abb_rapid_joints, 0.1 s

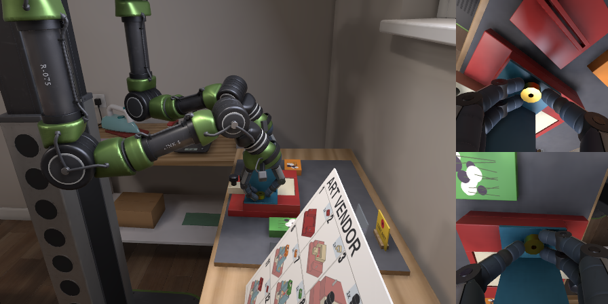R joints -15 -8 115 5 -65 -168, 457 -77 80, -3 22 -98, -99 -13 0, 16, tips 0 -17 144, 12 16 146, -12 16 145. L joints -22 -10 116 -26 -74 -121, 458 97 80, 12 -19 -97, 85 53 0, 20, tips 0 20 145, 12 -18 146, -12 -17 146. Torso joints 730. Base. Camera 479 -817 506, -13 91 -39, 99 12 -5
T_ROB_R: MoveAbsJ [-15.5,-8.1,114.9,4.9,-65.4,-167.7], vmax, fine, tool0;
T_ROB_R: g_MoveTo 15.9;
T_ROB_R: Set_thumb [0.0,-16.9,143.6];
T_ROB_R: Set_index [11.5,16.4,145.8];
T_ROB_R: Set_middle [-11.5,16.0,145.4];
T_ROB_L: MoveAbsJ [-22.1,-9.7,116.4,-25.8,-73.7,-121.0], vmax, fine, tool0;
T_ROB_L: g_MoveTo 20.3;
T_ROB_L: Set_thumb [0.0,19.9,144.9];
T_ROB_L: Set_index [11.5,-17.6,145.9];
T_ROB_L: Set_middle [-11.5,-17.5,146.0];
Set_torso [730.2];
Set_base [0.0,0.0,0.0];

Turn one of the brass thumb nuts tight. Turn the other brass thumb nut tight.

T_ROB_R: MoveAbsJ [-20.2,-9.5,116.3,-11.6,-66.7,-143.9], vmax, fine, tool0;
T_ROB_R: g_MoveTo 0.0;
T_ROB_R: Set_thumb [0.0,5.1,132.6];
T_ROB_R: Set_index [11.5,-3.1,137.0];
T_ROB_R: Set_middle [-11.5,-2.0,137.4];
T_ROB_L: MoveAbsJ [-17.2,-10.0,116.8,-11.6,-66.7,-143.2], vmax, fine, tool0;
T_ROB_L: g_MoveTo 0.0;
T_ROB_L: Set_thumb [0.0,-6.1,131.9];
T_ROB_L: Set_index [11.5,4.4,136.9];
T_ROB_L: Set_middle [-11.5,4.5,137.0];
Set_base [0.2,0.2,0.0];
